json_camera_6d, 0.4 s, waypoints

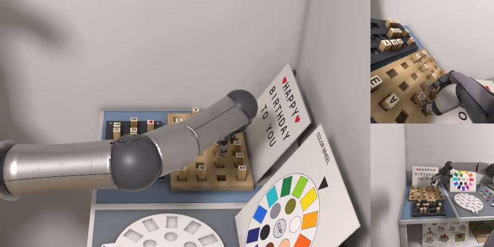R 81 51 1376, -4 80 60, -5 -60 80, 14, tips 12 21 104, 13 58 105, 5 37 62, -8 34 55. Base. Camera 927, 4 -80 -60
{"arm": {"position": [0.081, 0.051, 1.376], "rotation": [-0.998, -0.003, -0.064, -0.049, -0.601, 0.798], "gripper": 0.014, "thumb": [0.012, 0.021, 0.104], "index": [0.013, 0.058, 0.105], "middle": [0.005, 0.037, 0.062], "ring": [-0.008, 0.034, 0.055]}, "base": [0.000, 0.000, 0.000]}

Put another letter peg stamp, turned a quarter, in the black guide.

{"arm": {"position": [0.080, 0.067, 1.388], "rotation": [-0.998, -0.003, -0.060, -0.047, -0.600, 0.798], "gripper": 0.014, "thumb": [0.013, 0.022, 0.104], "index": [0.012, 0.057, 0.106], "middle": [0.005, 0.037, 0.062], "ring": [-0.008, 0.034, 0.056]}, "base": [0.000, 0.000, 0.001]}
